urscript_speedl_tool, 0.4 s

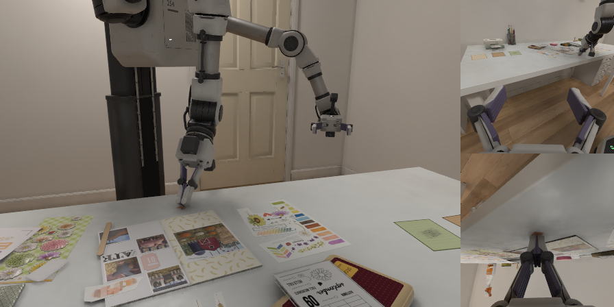R -99 273 641, -19 76 -62, 96 0 -29, 0. L 332 213 1058, -26 7 -96, -97 0 26, 96. Camera 291, 0 26 97, 100 0 0

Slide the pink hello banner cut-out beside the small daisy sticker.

speedl(in_tool([-0.003, -0.022, 0.002, -0.04, -0.01, -0.04]), a=5) # right
rq_move(255) # right
speedl(in_tool([-0.001, -0.001, -0.001, 0.00, 0.00, 0.00]), a=5) # left
rq_move(0) # left
